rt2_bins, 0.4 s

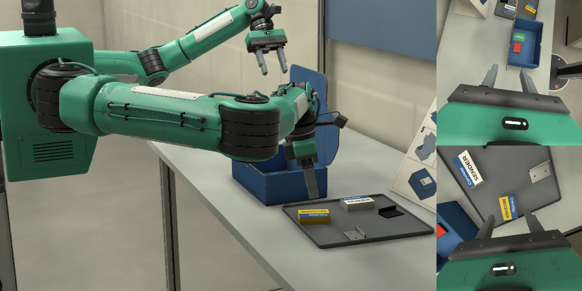R 603 -249 88, 17 -5 -98, -34 -94 -2, 67. L 706 222 280, 2 -61 -79, -100 -1 -2, 50. Base. Camera -36 -1608 602, 28 92 -27, 95 -30 -3

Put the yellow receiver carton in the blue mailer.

0 128 131 87 128 128 129 95 128 128 128 128 128 128 139 128 128 128
